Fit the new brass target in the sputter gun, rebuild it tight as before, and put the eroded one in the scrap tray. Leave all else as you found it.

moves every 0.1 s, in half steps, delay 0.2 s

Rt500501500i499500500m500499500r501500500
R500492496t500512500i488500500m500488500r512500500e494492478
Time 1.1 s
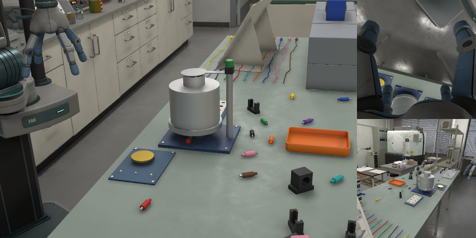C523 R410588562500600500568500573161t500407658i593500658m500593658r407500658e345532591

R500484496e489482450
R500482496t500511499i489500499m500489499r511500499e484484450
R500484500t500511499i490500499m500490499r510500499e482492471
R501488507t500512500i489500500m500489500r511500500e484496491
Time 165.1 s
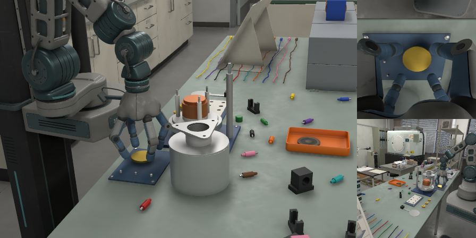C523 R472634513500600500588500548072t500454657i545500658m500545657r455500657e425519536

hold
Rt500505500i494500500m500495500r505500500
Rt500511500i488500500m500489500r511500500
Rt500511500i488500500m500489500r511500500
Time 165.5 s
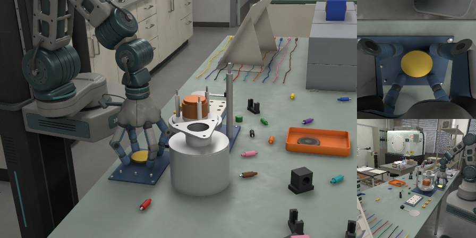C523 R472637513500600500588500548072t500454657i545500658m500545657r455500657e427519535

Rt500511500i489500500m500489500r511500500
Rt500501499i496500498m500497499r503500499
Rt500505497i488500495m500489496r510500496
Rt500510496i481500492m500482493r517500493
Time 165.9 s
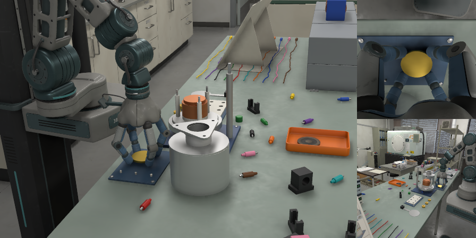C523 R472636513500600500588500548056t500463658i537500659m500538658r463500658e427519535

Rt500510496m500482493
Rr517500494
hold
hold
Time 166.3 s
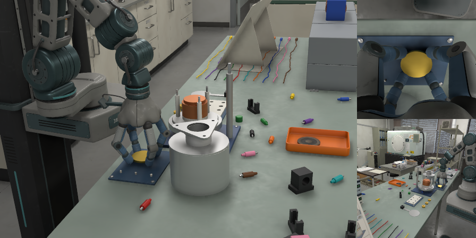C523 R472637513500600500588500548054t500463656i537500657m500537657r463500657e427519535

R501478502
R504454505
R512428513
R524410522
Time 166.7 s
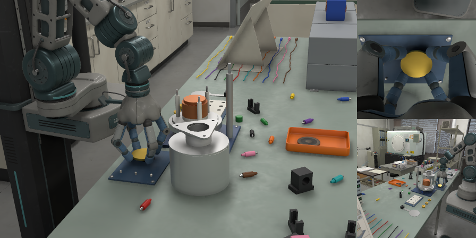C523 R472634513500600500588500548054t500463656i537500657m500536657r463500657e426519536

R531402529
R532404534
R532416534
R532430534
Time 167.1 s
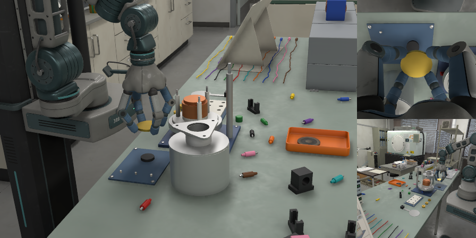C523 R477615518501600500588500548054t500463656i537500657m500536657r463500657e417517541

R542446541
R555460554
R567478568
R573490573
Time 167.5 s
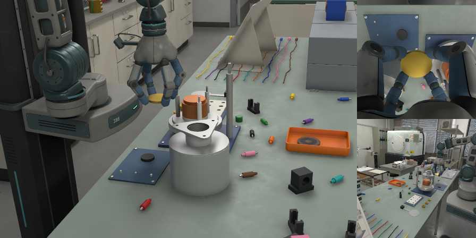C523 R485600527501600500588500548054t500463656i537500657m500536657r463500657e415518542

R574496574
R570502572
R553510555
R532516534
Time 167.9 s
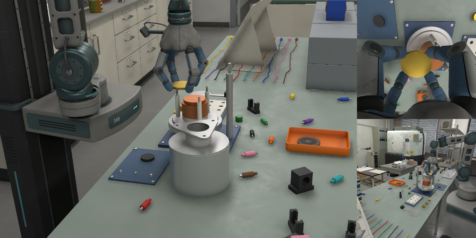C523 R500598542500600500588500548054t500463656i537500657m500536657r463500657e428517541

R512512513
hold
R500500500
hold
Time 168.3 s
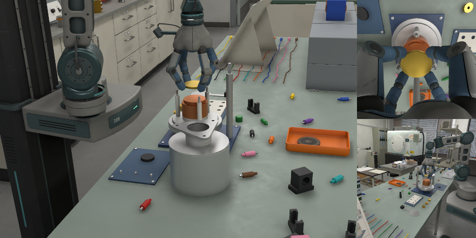C523 R507601549500600500588500548054t500463656i537500657m500536657r463500657e437518542

R502502499
R499514498
R499530498
R500534500
R500532500
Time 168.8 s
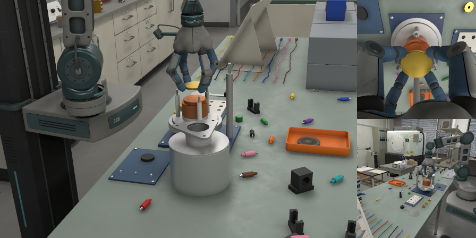C523 R507603549500600500588500548054t500463656i537500657m500536657r463500657e437518542

R500524500
R500516500
R500506500
hold
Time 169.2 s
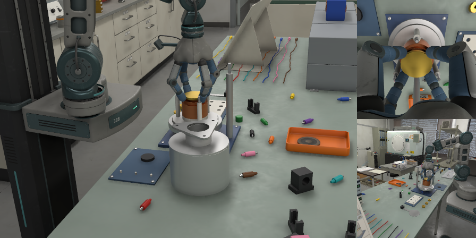C523 R507609549500600500588500548054t500463656i537500657m500536657r463500657e440518542

hold
R500502500t500507498i487500495m500487495r513500495
Rt500502500i495500499m500496499r504500499
Rt500499500i501500500m500501500r499500500
Rt500497500i503500500m500503500r497500500
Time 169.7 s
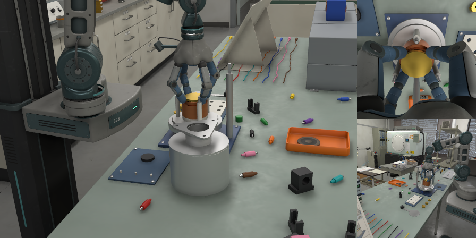C523 R507610549500600500588500548054t500463656i537500657m500536657r463500657e440518542

Rt500497500i503500500m500503500r497500500
hold
Rt500501500
Rt500501500r497500500
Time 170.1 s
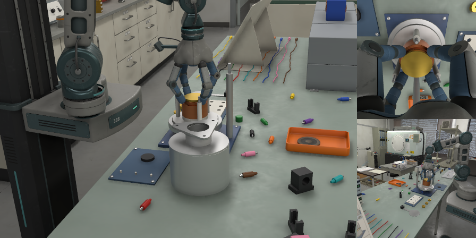C523 R507610549500600500588500548060t500460656i540500657m500539657r462500657e440518542

hold
Rm500503501r496500501
Rm500503500
R500498500t500495500i506500500m500510500r489500501
R500480500t500483501i517500500m500524500r475500500
R499458498t500483501i516500500m500527500r472500500
R497430500m500525499r475500499
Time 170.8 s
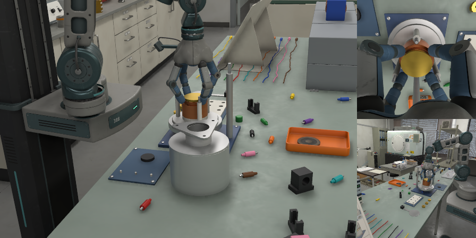C523 R507610549500600500588500548065t500457657i543500657m500541656r459500657e440518542

R500410500i505500500m500505500r496500500
R502400499m500495501r505500501
R503402490t500499500m500492501r508500501
R502422469
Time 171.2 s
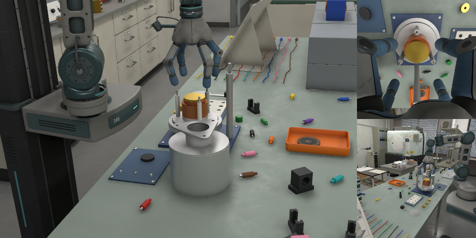C523 R507594548501600500588499548103t500443658i557500658m500565657r435500657e436517542

R504446448
R504478430
R505502422
R506520414
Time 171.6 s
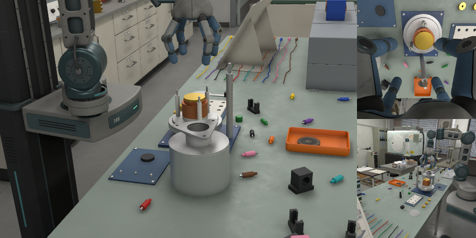C523 R507579540501600500588499548098t500442657i557500658m500559658r441500658e434517542

R507528405
R506536404
R506538404
R506540404
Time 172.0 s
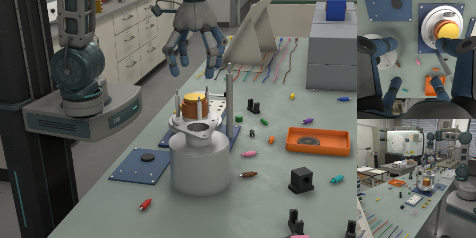C523 R508583521500600501588500548097t500442657i557500658m500558658r441500658e438518539

R506540404
R506540406
R507538411
R505530429
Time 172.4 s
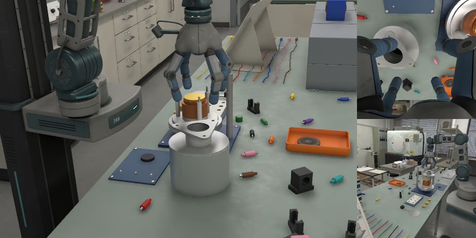C523 R509592501500600501588500548097t500442657i557500658m500558658r441500658e444520533

R505522452e515516474
R503510478
hold
hold
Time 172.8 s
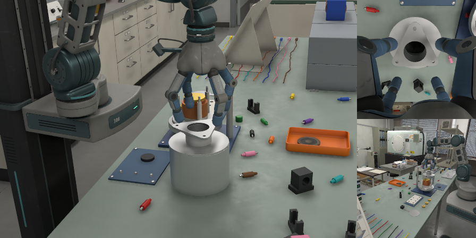C523 R510598487500600501588500548097t500442657i557500658m500558658r441500658e450523526

hold
R500518500
R498536501
R498542501
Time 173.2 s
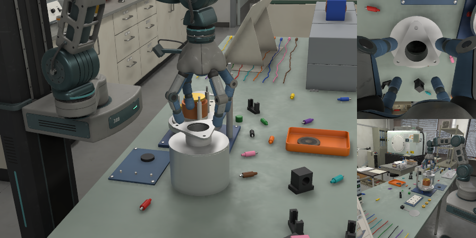C523 R510598487501600500588500548097t500442657i558500658m500558658r441500658e450524525

R498538501
R498524501
R500508500
hold
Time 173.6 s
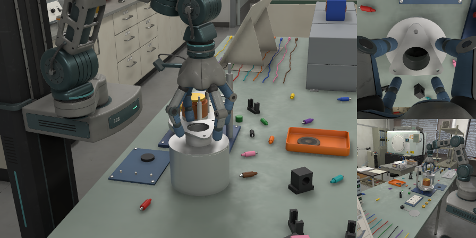C523 R510606487500600500588500548097t500442657i558500658m500558658r441500658e450524525

Rt500506500i494500500m500494500r506500500
Rt500512500i488500500m500488500r512500500
Rt500512500i488500500m500488500r512500500
Rt500499500i493500500m500488500r512500500
Rt500503499i495500499m500497499r504500499
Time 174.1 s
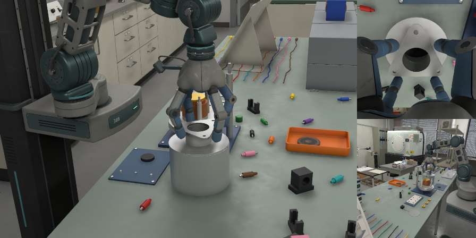C523 R510607487500600500588500548087t500447658i553500658m500553658r446500658e451524525

Rt500509498i487500497m500492498r510500497
Rt500516497i480500495m500486496r514500496
Ri478499495m500484496r517499496
Rt500515497i478499495r515499496
Rt500514497i478499495m501485497r515499497
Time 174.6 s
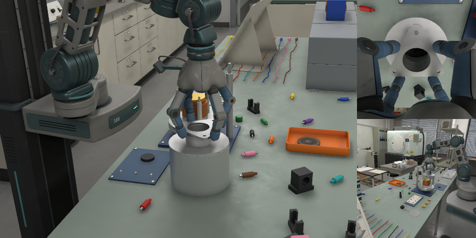C523 R510607487500600500588500548079t500449657i551500658m500547657r453500657e451524525

Ri479499495m501486497r514499497
Ri479499495m501486497r514499497
Ri479498495m501486496r514498496
R500496500i479498495m502486496r514498496
R500480500i479498495m502486497r514498497
R500460507i479498495m502486497r514498497
R499444533i479497495m502486497r514497497
R498438561i479497495m503486497r514497497
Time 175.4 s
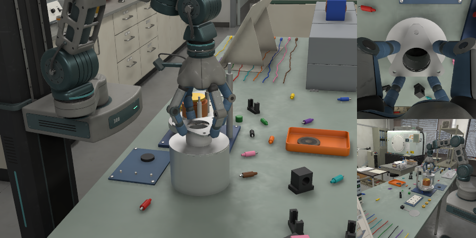C523 R510604487500600500588500548078t500449657i551500658m500546657r453500657e450524525

R499444583i479497495m503486497r514497497
R499454593i479497495m503486497r514497497
R498460596i479497495m503486497r514497497
R499462597i479496495m503487497r514496497
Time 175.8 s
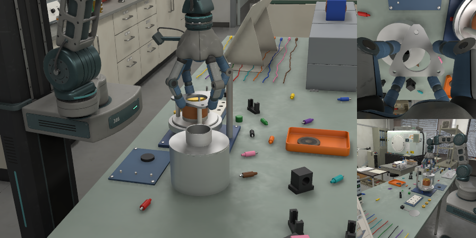C523 R510592501501600499588500548078t500449657i551500658m500546657r453500657e446521531

R499462597i479496495m503487497r513496497
R499462597i479496495m503487497r513496497
R499464597i479496495m504487497r513496497
R498470596i479496495m504487497r513496497
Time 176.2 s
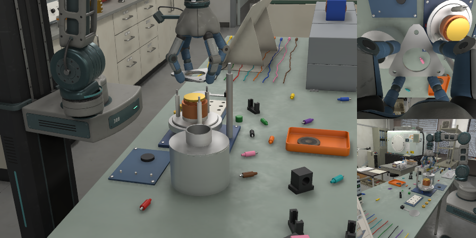C523 R510584522501600499588500548078t500449657i551500658m500546657r453500657e440518539

R500480584i479496495m504487497r513496497
R499496570i479496495m504488497r513496497
R500532554i479496495m504488498r512496498
R501566542i479495495m504488498r512495498
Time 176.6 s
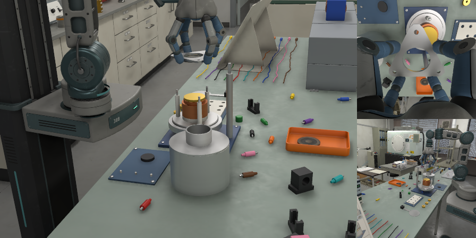C523 R509579541501600499588500548078t500449657i551500658m500546657r453500657e437517542

R499586523i479495495m504488498r512495498
R499590506i479495494m504488497r512495497
R499574498i479495494m504488497r512495497
R499550498i479495495m505488497r512495497
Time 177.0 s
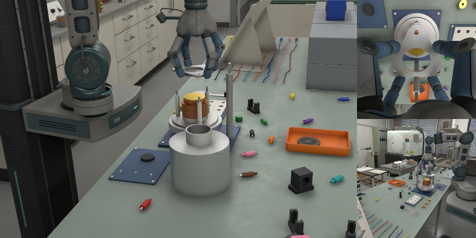C523 R509594548500600499588500548079t500449657i551500658m500547657r453500657e438517543

R500524500i479495495m505488497r512495497
Ri479495495m505489497r512495497
Ri479495495m505489497r512495497
Ri479495495m505489497r511495497
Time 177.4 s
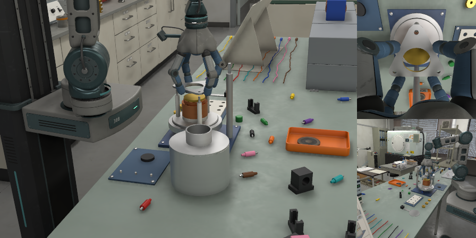C523 R509603548500600500588500548078t500449657i551500657m500547657r453500657e440518543

R500500500i479495495m505489498r511494498
R498506501i479494495m505489498r511494498
R498514501i479494495m505489498r511494498
R500518500i479494495m505489498r511494498
R500518500i479494495m505489498r511494498
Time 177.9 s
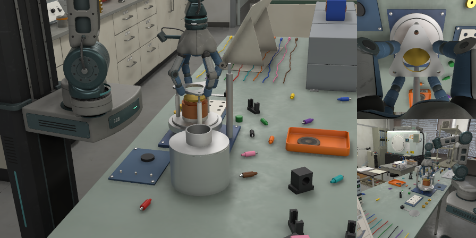C523 R509604548500600500588500548079t500449657i551500657m500547657r453500657e440518543

R500518500i479494495m506489498r511494498
R500518500i479494495m506490498r511494498
R499512498i479494495m506490498r511494498
Ri479494495m506490498r511494498
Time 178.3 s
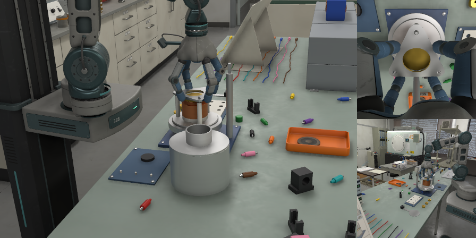C523 R509608548500600500588500548079t500449657i551500657m500547657r453500657e442518543

Ri479494495m506490498r511494498
Ri479494495m506490498r510494498
R500502500t500511498i484497497m503492499r508497499
Rt500504500i495498500m502497500r503498500
Rt500499500i501500500m500501500r499500500
Rt500497500i503500500m500503500r497500500
Rt500495500i505500500m500505500r495500500
Rt500494500i506500500m500509500r491500500
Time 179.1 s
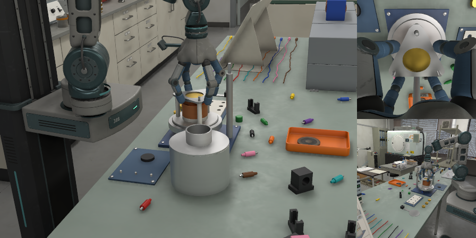C523 R509609548500600500588500548082t500448657i553500657m500548657r451500657e442518543

Rt500497500i503500500
Rm500505500r496500500
hold
hold
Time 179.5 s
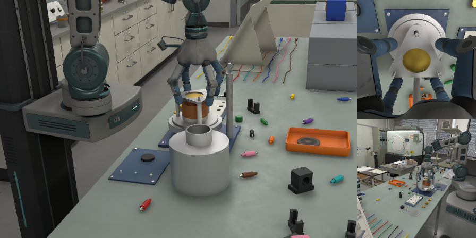C523 R509610548500600500588500548095t500442657i557500657m500557657r443500657e442518543

R500484500
R500468503
R494452519500496500500
R487448539500490500500t500506500i494500500m500494500r506500500
R479464560500484500500t500512500i488500500m500488500r512500500
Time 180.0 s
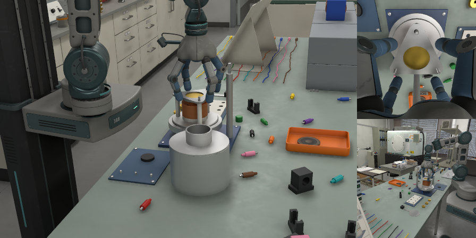C523 R509606548500600500588500548096t500443657i557500657m500557657r443500657e441518543

R474484576501480502500t500512500i488500500m500488500r512500500
R470496584501478502500t500512500i488500500m500488500r512500500
R469500587501478502500t500512500i488500500m500488500r512500500
R470504584500480500500t500512500i488500500m500488500r512500500
